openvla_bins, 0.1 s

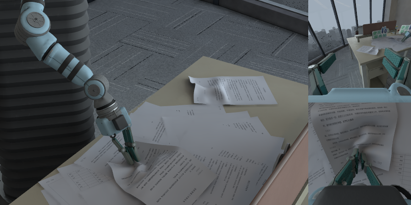R -66 159 1488, 41 88 24, -74 48 -47, 5. L 29 -511 2165, 63 47 -62, -78 40 -48, 120. Camera 1685, 2 -86 -52

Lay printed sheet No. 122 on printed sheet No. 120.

128 126 127 128 128 128 11 128 128 128 128 128 128 255
